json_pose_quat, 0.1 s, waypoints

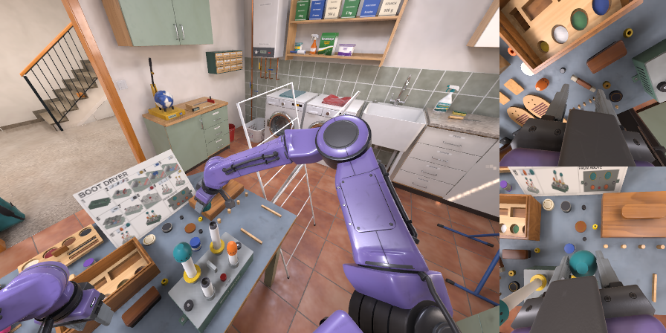R 601 -119 234, 35 24 -90, 56 -83 0, 49. L 438 240 153, -1 0 -100, -37 -93 0, 51. Base. Camera 126 -44 743, 69 -41 -59, -50 -86 0
{"right": {"position": [0.601, -0.119, 0.234], "rotation": [0.063, -0.934, -0.284, -0.209], "gripper": 0.049}, "left": {"position": [0.438, 0.240, 0.153], "rotation": [0.000, 0.982, -0.187, -0.003], "gripper": 0.051}, "base": [0.000, 0.000, 0.000]}

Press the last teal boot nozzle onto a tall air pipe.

{"right": {"position": [0.543, -0.117, 0.292], "rotation": [0.034, -0.964, -0.151, -0.216], "gripper": 0.039}, "left": {"rotation": [0.000, 0.982, -0.187, -0.002]}, "base": [0.000, 0.000, 0.001]}
